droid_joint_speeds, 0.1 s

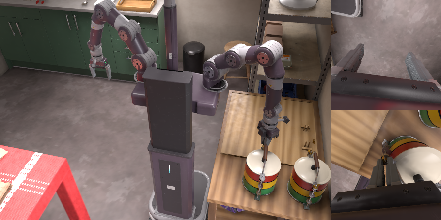R joints 120 46 4 122 -1 7 109, -105 -475 199, 0 -1 -100, -74 -67 1, 10. L joints 72 28 21 107 0 24 -72, 172 528 267, 0 0 -100, 0 100 0, 94. Torso joints 880. Base. Camera -1248 -347 1396, 71 24 -67, 27 -96 -5

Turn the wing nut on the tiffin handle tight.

[-0.01, -0.05, 0.07, -0.06, -0.13, 0.05, 2.23, 0.89, 0.00, 0.00, 0.00, 0.00, 0.00, 0.00, 0.00, 0.00, 0.000, 0.000, 0.000, 0.00]
